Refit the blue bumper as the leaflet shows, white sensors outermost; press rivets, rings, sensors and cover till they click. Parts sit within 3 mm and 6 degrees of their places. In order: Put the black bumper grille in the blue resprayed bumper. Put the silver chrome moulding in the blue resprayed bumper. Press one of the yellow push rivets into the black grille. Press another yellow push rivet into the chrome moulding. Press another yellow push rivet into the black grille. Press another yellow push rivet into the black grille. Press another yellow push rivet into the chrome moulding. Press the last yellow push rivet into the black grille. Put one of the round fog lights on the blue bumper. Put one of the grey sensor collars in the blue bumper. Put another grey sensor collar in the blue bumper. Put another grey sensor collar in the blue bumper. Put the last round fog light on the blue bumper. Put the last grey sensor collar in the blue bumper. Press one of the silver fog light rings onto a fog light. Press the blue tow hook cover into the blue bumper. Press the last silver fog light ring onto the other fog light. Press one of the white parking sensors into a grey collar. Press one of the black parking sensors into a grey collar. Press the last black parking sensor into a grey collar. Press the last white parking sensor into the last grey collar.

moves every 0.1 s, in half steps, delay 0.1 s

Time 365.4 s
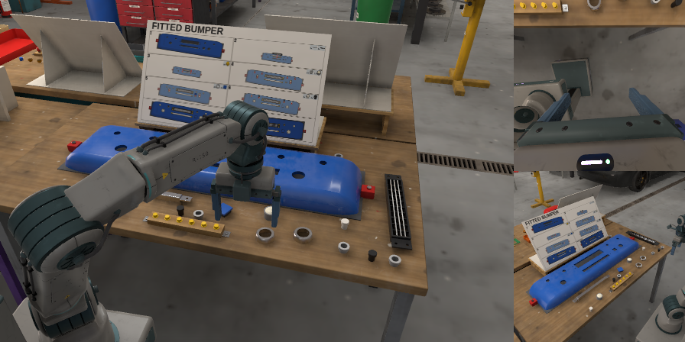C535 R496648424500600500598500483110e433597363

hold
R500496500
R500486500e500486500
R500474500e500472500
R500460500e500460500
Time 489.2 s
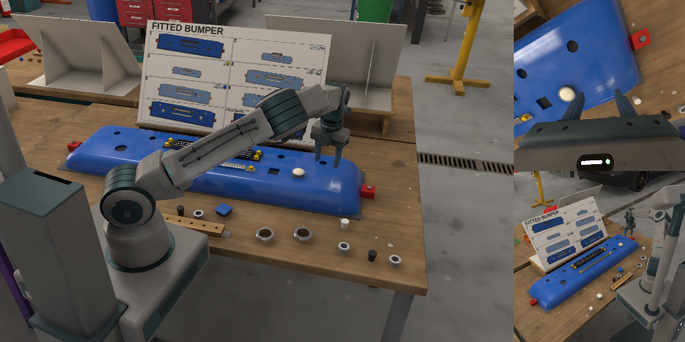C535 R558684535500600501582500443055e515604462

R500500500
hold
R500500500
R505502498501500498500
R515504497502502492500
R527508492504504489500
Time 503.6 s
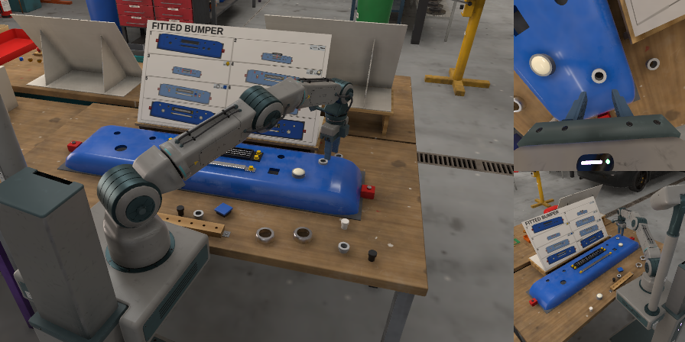C535 R565692557499600500557501582046e503619498

hold
hold
B504500500
B515500500
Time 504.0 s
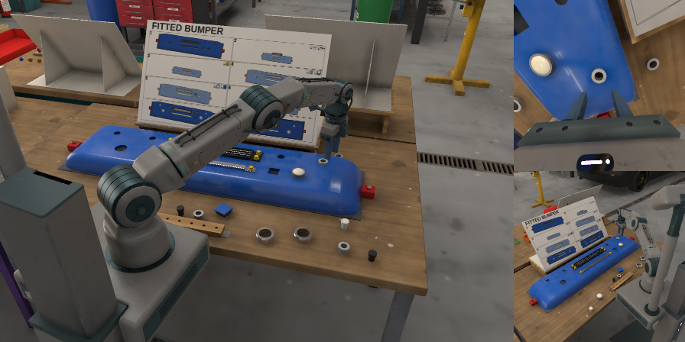C535 R565692557500600500557500582046e503619498

B530500500
B545500500
B554500501
B557500501
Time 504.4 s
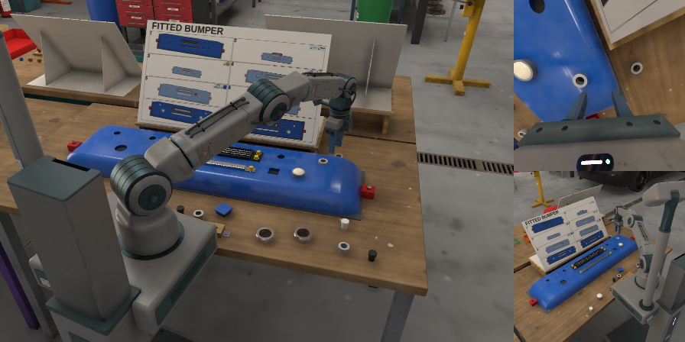C535 R571692570500600500557500582046e507618508

B555500501
B547500501
B535500500
B519500500
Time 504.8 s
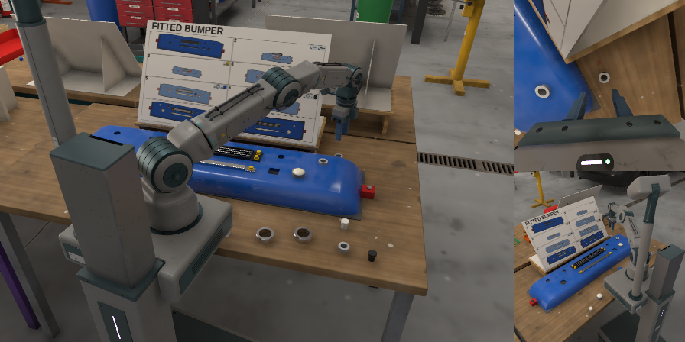C535 R579692588500600500557500582046e516619529

hold
hold
hold
hold
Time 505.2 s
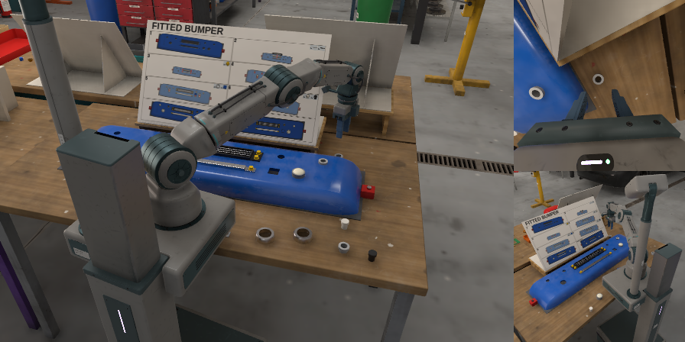C535 R581691592500600500557500582046e518619533

hold
hold
R500510500
R500524500
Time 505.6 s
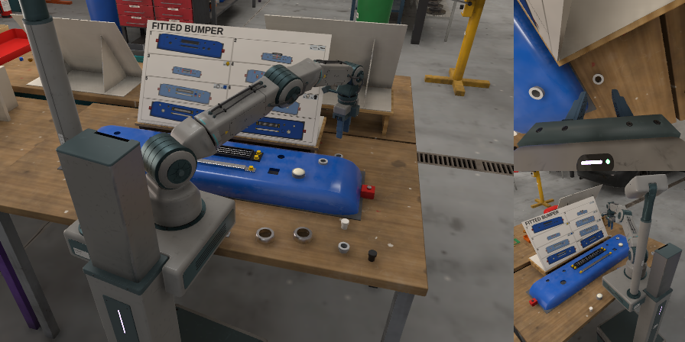C535 R581692592500600500557500582046e518619533

R501544498
R501556498
R501556498502500501500
R501548498
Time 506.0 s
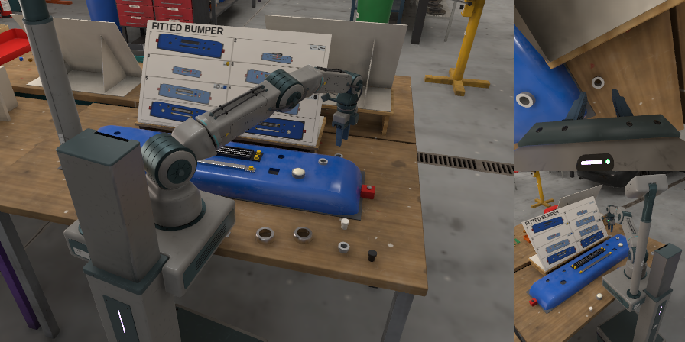C535 R581701592500600500557500582046e519622533

R501532498
R500520500
hold
R500502500
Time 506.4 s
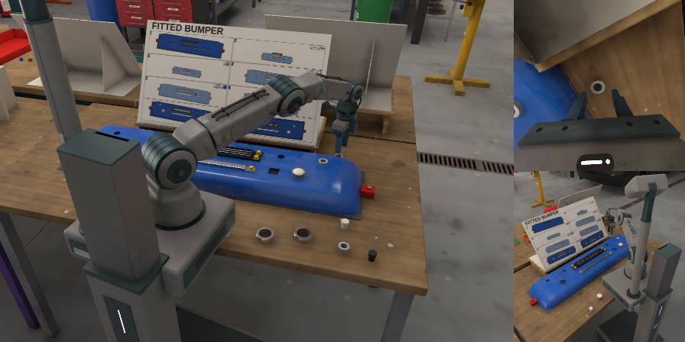C535 R581708592499600500557500582046e520626534

hold
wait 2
R497508501
R496516500
R494530499
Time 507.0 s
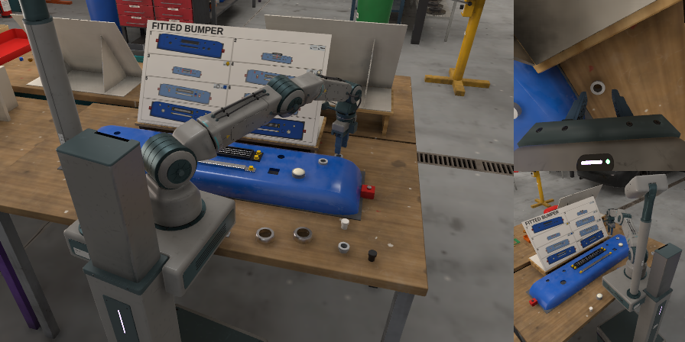C535 R581709592499600501557500582046e520626534

R494536499501500498500
R496532500
R498520499
R500510500
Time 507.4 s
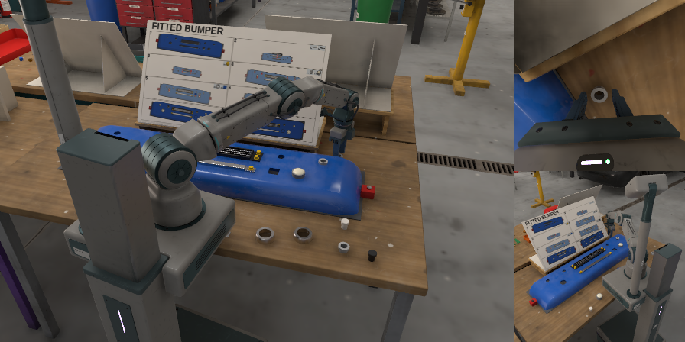C535 R580715592500600501557499582046e520628534

hold
hold
hold
R500498500500500500460
R500500500500500500460
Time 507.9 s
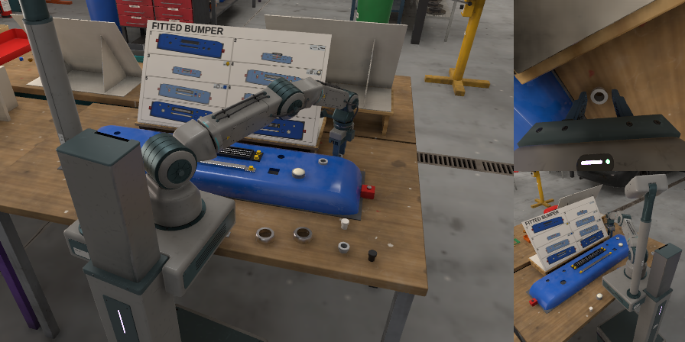C535 R580716592500600501557499582046e520629534

R500500500500500500468
hold
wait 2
R498488499
R499474497
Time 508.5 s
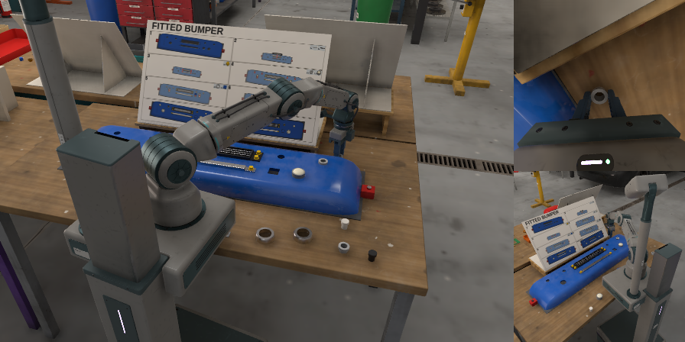C535 R580716592500600501557499582031e520629534

R498452492
R494436483
R485420466
R469420448
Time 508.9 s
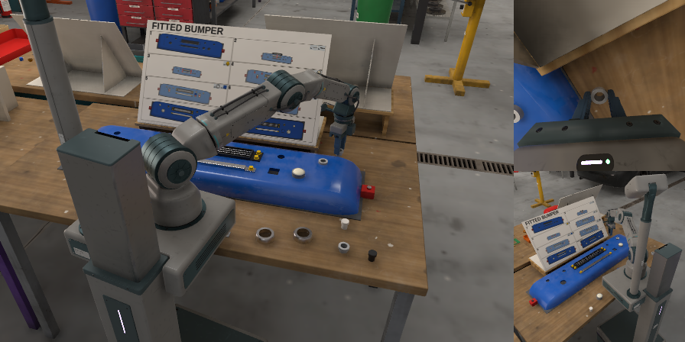C535 R580709591500600501557499582031e520620532

R449432439
R432448441503500499500
R414466456
R403480468504500498500
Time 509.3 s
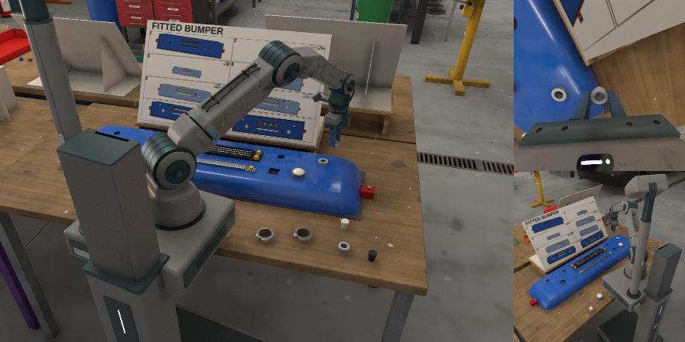C535 R570693579501600502557498582031e515595522

R395492482504500498500
R394498488504500498500
R394504493503500499500
R397508495503500499500
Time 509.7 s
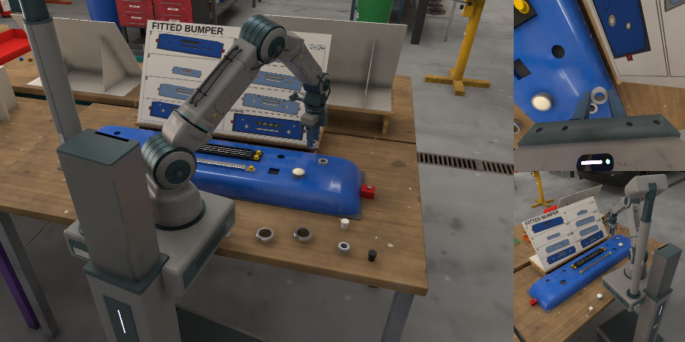C535 R548691575504600505557494582031e503579517

R410510493503500499500
R423510491504500498500
R441512490
R458512490503500499500
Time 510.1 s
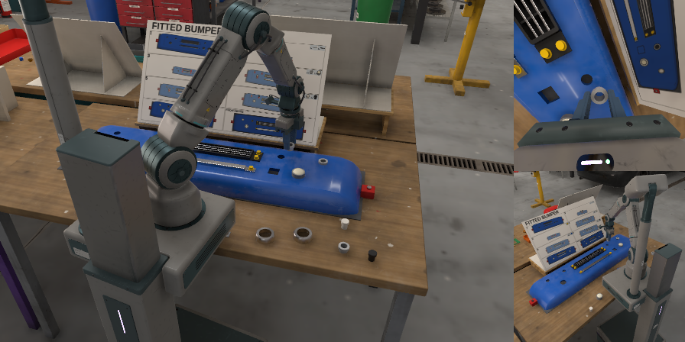C535 R529693573505600507557491582031e494572517

R479514493
R493512496
R498510499
R500504500
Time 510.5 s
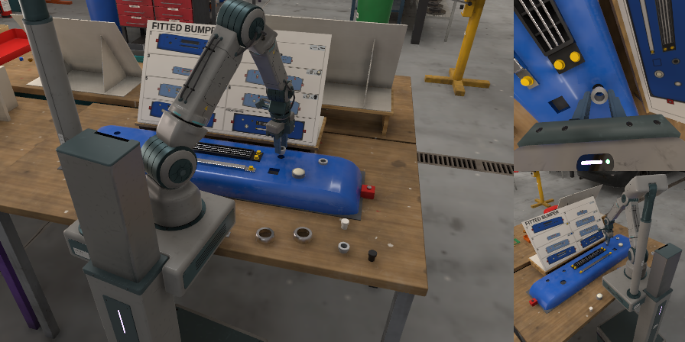C535 R523695572506599509557490582031e492570517

hold
hold
hold
R500502500
R500508500
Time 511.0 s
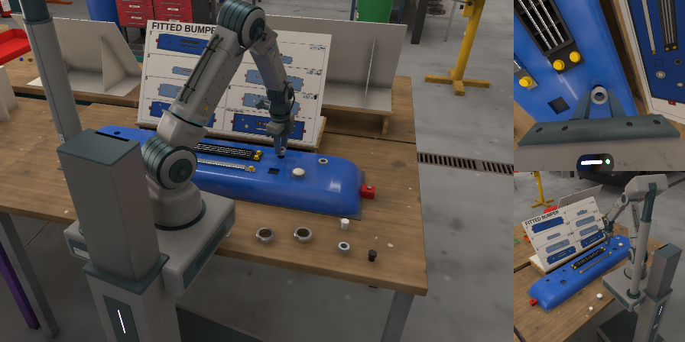C535 R523696572506599509557490582031e492571517

R500512500
R500512500
R500510500
R500508500
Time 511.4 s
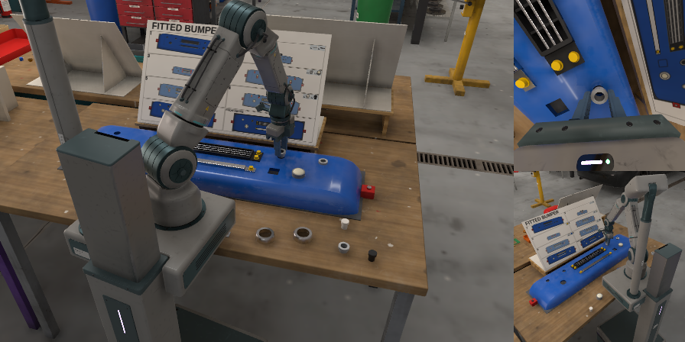C535 R523698572506599509557490582031e493572518

R499506497
R498504496496500502500
R498504499490500506500
R502508501488500509500
